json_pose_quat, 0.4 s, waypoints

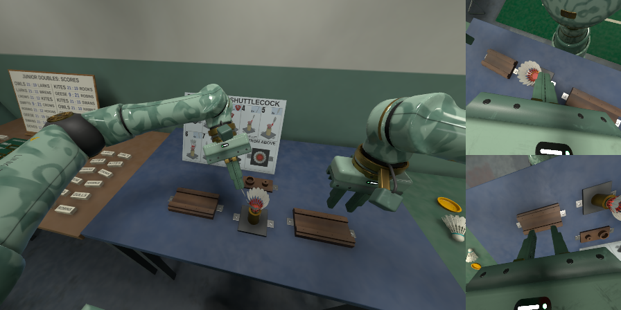R 400 -190 1029, -1 0 -100, 4 100 0, 30. L 411 51 1030, -47 -40 -79, -25 91 -32, 0. Base. Camera 160 16 1352, 73 15 -66, 20 -98 0
{"right": {"position": [0.400, -0.190, 1.029], "rotation": [0.004, -0.022, -1.000, 0.001], "gripper": 0.030}, "left": {"position": [0.411, 0.051, 1.030], "rotation": [0.267, 0.079, -0.941, 0.190], "gripper": 0.000}, "base": [0.000, 0.000, 0.000]}

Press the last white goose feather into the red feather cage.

{"left": {"position": [0.411, 0.041, 1.010], "rotation": [0.266, 0.076, -0.941, 0.193]}}
